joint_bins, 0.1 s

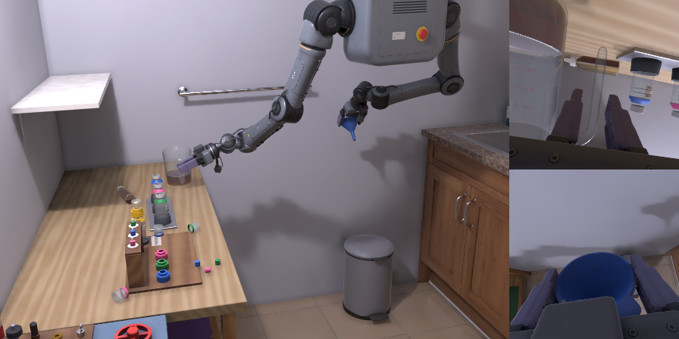R joints 20 34 -74 110 45 -73 41, 451 -134 173, 64 -10 -76, -15 -99 0, 88. L joints 13 14 6 46 62 -22 34, 398 670 96, 5 93 -36, -100 6 0, 30. Torso joints 657. Base. Camera -1507 1146 717, 88 -36 -31, -39 -92 -3

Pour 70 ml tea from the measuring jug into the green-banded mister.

128 128 128 128 128 128 128 230 128 128 128 128 128 128 128 0 128 128 128 128
